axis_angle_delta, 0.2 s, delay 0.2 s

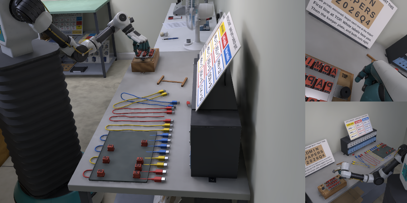R 554 -292 950, 0 0 -100, 41 -91 0, 33, tips 15 14 124, 15 80 126, 6 43 74, -10 41 65, -21 39 59. Base. Camera -581 -1591 1570, 59 65 -48, 71 -70 -7

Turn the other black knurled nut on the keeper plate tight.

position: -6.9 -2.4 5.1; rotation: -0.06 0.99 0.16 0.1; gripper: 3.2; thumb: 0.0 0.0 0.0; index: 0.0 0.1 0.0; middle: -0.1 0.0 0.0; ring: 0.0 -0.1 0.1; little: 0.0 0.0 0.0
base: 0.0 0.0 0.0
